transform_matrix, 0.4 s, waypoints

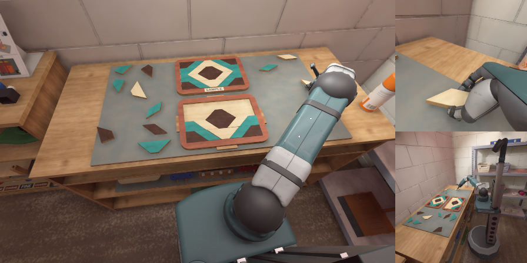R 588 -590 28, 54 4 -84, 6 -100 -1, 20, tips 16 24 124, 15 73 125, 6 45 63. Base. Head -13 57. Camera 8 158 712, 53 -12 -84, -22 -98 0
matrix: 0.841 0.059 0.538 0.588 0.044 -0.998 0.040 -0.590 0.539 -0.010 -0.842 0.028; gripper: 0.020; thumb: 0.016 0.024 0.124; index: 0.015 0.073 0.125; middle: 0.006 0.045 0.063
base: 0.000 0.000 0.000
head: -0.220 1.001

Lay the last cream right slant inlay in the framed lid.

matrix: 0.717 -0.074 0.693 0.587 -0.063 -0.997 -0.041 -0.589 0.694 -0.014 -0.719 0.036; gripper: 0.005; thumb: 0.017 0.034 0.122; index: 0.016 0.063 0.123
